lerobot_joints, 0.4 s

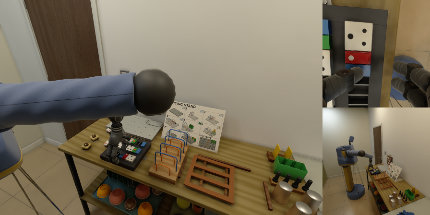R joints 104 52 -123 129 -69 -4 -35, 537 -295 69, -7 -2 -100, -95 -31 7, 47, tips 0 -33 175, 15 37 178, -15 37 178. Torso joints 783. Base. Camera 168 -915 738, 69 57 -45, 65 -76 2
{"j1.pos": 103.8, "j2.pos": 51.9, "j3.pos": -123.5, "j4.pos": 129.1, "j5.pos": -69.1, "j6.pos": -3.9, "j7.pos": -34.6, "grip.pos": 31, "thumb_x.pos": 0.0, "thumb_y.pos": -33.0, "thumb_z.pos": 174.5, "index_x.pos": 15.2, "index_y.pos": 36.9, "index_z.pos": 178.3, "middle_x.pos": -15.2, "middle_y.pos": 37.0, "middle_z.pos": 178.2, "t1.pos": 783.2, "forward.pos": 0.0, "left.pos": 0.0, "turn_left.pos": 0.0}

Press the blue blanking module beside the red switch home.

{"j1.pos": 106.0, "j2.pos": 45.9, "j3.pos": -120.6, "j4.pos": 129.2, "j5.pos": -70.5, "j6.pos": 1.3, "j7.pos": -29.2, "grip.pos": 48, "thumb_x.pos": 0.0, "thumb_y.pos": -48.2, "thumb_z.pos": 176.9, "index_x.pos": 15.2, "index_y.pos": 44.6, "index_z.pos": 178.3, "middle_x.pos": -15.2, "middle_y.pos": 44.6, "middle_z.pos": 178.2, "t1.pos": 786.3, "forward.pos": 0.1, "left.pos": 0.0, "turn_left.pos": 0.0}
